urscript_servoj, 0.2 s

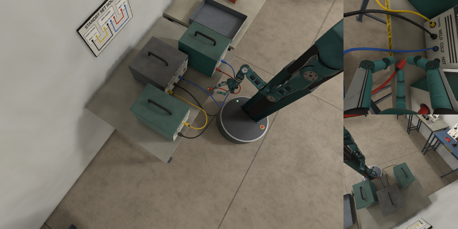R joints 80 -3 106 46 -106 8, 300 -317 859, 68 -44 -59, -22 -89 41, 33, tips 0 -25 153, 21 12 152, -22 12 153. Torso joints 704. Base. Camera 909 -59 2102, -16 -24 -96, -79 61 -3
servoj([1.4041, -0.0454, 1.8541, 0.8084, -1.8586, 0.1452])
rq_move(198)
set_thumb([0.000, -0.025, 0.153])
set_index([0.021, 0.012, 0.152])
set_middle([-0.022, 0.012, 0.153])
set_torso([0.704])
set_base([0.000, 0.000, 0.0000])

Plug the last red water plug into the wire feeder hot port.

servoj([1.4031, -0.0383, 1.8467, 0.8073, -1.8575, 0.1478])
set_index([0.021, 0.012, 0.153])
set_middle([-0.021, 0.013, 0.153])
set_base([0.000, 0.000, -0.0003])
